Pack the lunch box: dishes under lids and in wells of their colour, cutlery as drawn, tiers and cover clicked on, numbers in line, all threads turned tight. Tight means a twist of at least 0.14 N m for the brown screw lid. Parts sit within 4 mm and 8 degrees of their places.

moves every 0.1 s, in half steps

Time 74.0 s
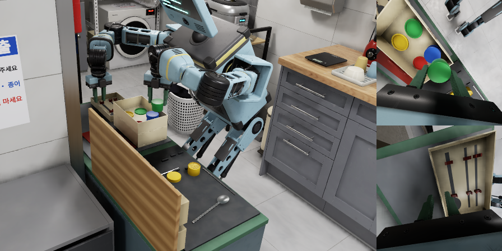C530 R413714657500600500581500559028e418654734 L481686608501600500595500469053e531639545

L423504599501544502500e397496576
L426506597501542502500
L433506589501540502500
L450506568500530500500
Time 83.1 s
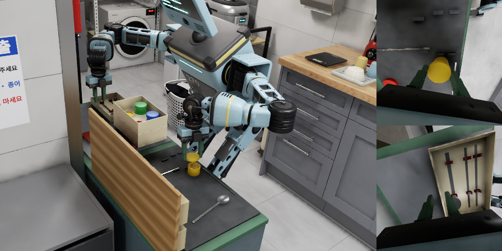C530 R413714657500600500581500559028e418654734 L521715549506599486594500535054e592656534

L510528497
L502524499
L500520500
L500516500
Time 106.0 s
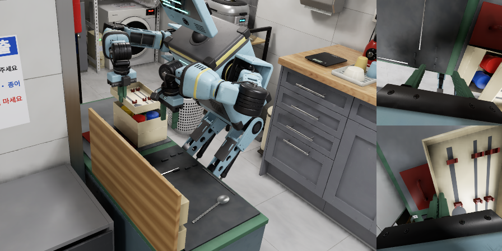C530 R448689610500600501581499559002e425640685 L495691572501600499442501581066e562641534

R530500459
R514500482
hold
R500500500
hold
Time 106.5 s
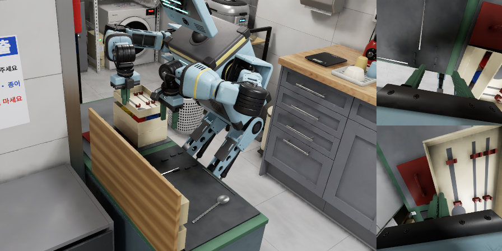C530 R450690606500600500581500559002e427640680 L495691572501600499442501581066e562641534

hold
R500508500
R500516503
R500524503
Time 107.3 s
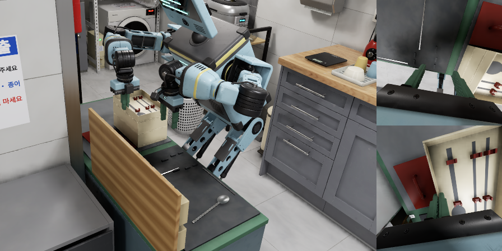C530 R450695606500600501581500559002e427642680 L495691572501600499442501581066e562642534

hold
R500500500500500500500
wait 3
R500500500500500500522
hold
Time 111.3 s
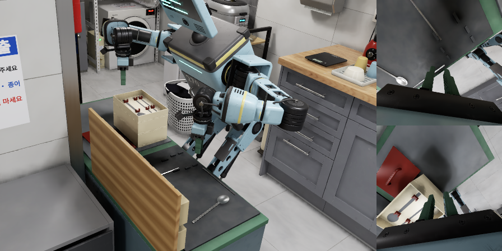C530 R441684649500600499479501598024e417644722 L528707548501600500535500594022e604655538

R448494572503426500500e505514580 L584542438500574500500
R463496551501448502500e507504559 L580540440499572498500
R480496527501470502500 L564534452499558498500
R493498510 L544524469499540498500
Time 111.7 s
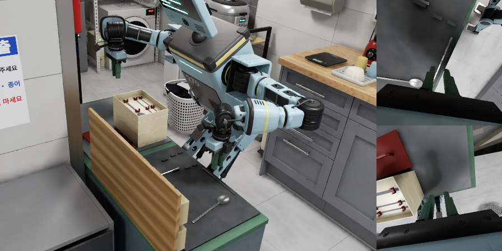C530 R432683661500600500442500581024e418646735 L544715536501600500576499566022e620657547

R498502501 L522512482500522500500
L508504494
L502500499
hold
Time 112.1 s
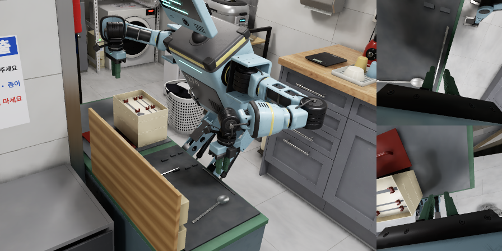C530 R432683661500600501441500581024e418646735 L547717534501600500582499558022e622657549

hold
L500510500
L499526498
L499546498
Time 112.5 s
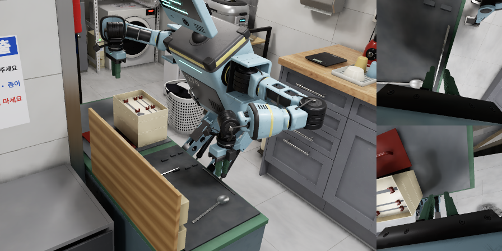C530 R432683661500600501441500581024e418646735 L547721534501600500582499558022e622658548

L502558499
L502550499
L500532500
L500514500
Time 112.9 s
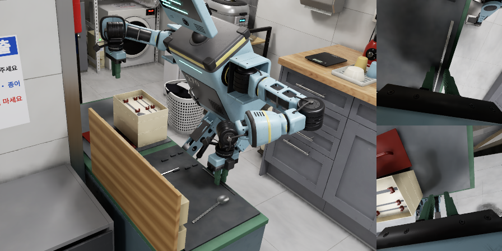C530 R432683661500600501441500581024e418646735 L547730534501600500582499558022e621658547

L500504500
hold
hold
L500502500500500500478
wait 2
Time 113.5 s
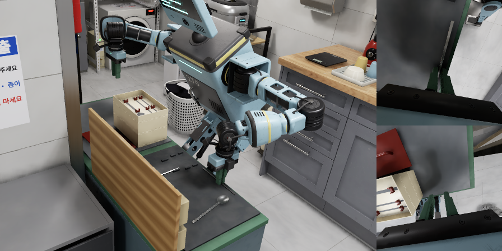C530 R432683661500600501441500581024e418646735 L547730534501600500582499558004e621658547

hold
L498498501
L491486509
L481468521
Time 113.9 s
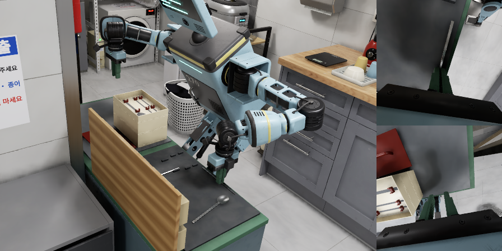C530 R432683661500600501441500581024e418646735 L546729534501600500581499558003e621658547

L464450543
L448438562
L436434572
L432434578
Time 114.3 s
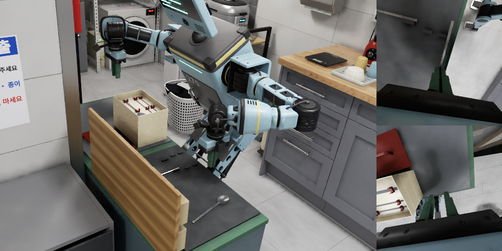C530 R432683661500600501441500581024e418646735 L536716546501600499581500558003e613657543

L432434580
L432432580
L432432580
L432434580
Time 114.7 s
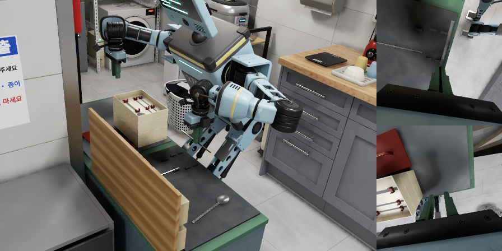C530 R432683661500600501441499581024e418646735 L524704561501600499581500558003e593655535

L432434580
L430438582
L427450584e387414510
L424464586e389408523
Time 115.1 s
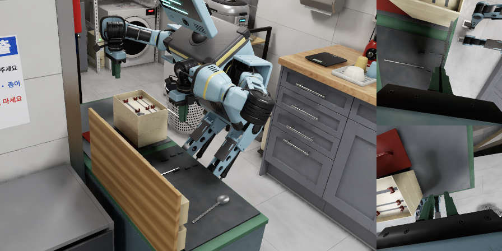C530 R432683661500600501441499581024e418646735 L507689581501600499582500558003e566644533

L422478590e378440533
L420494594e371472540
L420500594e374482551
L420502594e384482558
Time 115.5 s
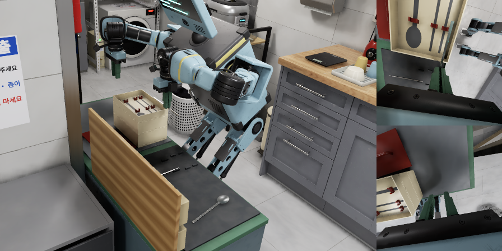C530 R432683661500600501441499581024e418647735 L490686601501600499581500558003e540635542

L420502591e393488564
L427508584e409494562
L443518565e431502552
L463526541e457508533
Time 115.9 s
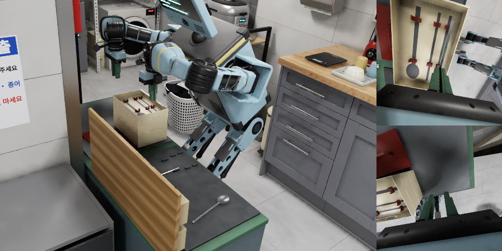C530 R432683661500600501441500581024e418646735 L476688619501600499581500558003e520633556

L481524518
L493518505
L499508498
hold
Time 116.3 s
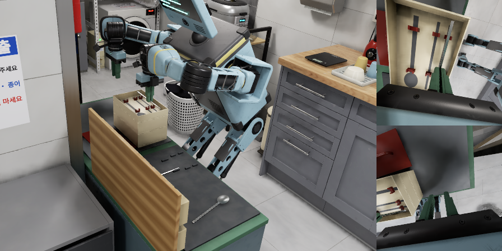C530 R432683661500600501441500581024e418647735 L473692621500600499581500558003e517635558

hold
hold
L502502499
L503506498
L503510498
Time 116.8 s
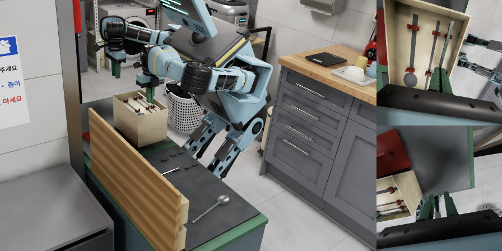C530 R432683661500600501441500581024e418647735 L474693621500600499582500558003e517635557

L502512499
L500512500
L498512501
L498510501
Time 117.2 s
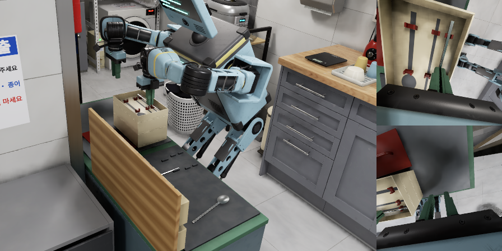C530 R432683661500600501441500581024e418647735 L474696621500600499582500558003e517637557

hold
hold
L500500500500500500512
hold
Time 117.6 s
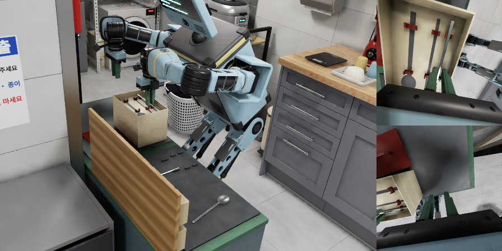C530 R432683661500600501441500581024e418647735 L474696621500600499582500558015e517637557

hold
hold
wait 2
L500484497
L503468490
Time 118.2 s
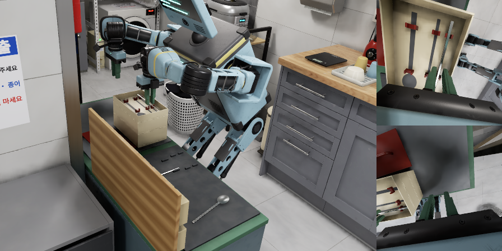C530 R432683661500600501441500581024e418647735 L474693620500600499582500558015e517636557

L507458468
L510458441500502500500
L514472409500508500500e564496452
L518490387500518500500e577508445
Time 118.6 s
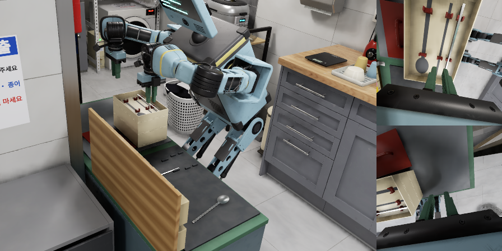C530 R432683661500600500441500581024e418646735 L476686606500600499584500554015e526634550

L521506377500540500500e583524444
L522516379500560500500e580534450
L521532384500572500500e575544457
L520548387499578498500e566548465
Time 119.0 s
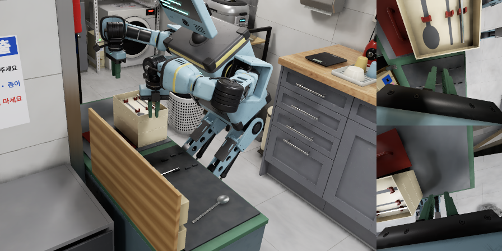C530 R432683661500600501441500581024e418647735 L480690583500600500598500520015e543641539

L517560390498580501500e564544472
R500502500 L517566392498580501500e563544478
L518564391498578501500e559538483
L518564394498578501500e552532487
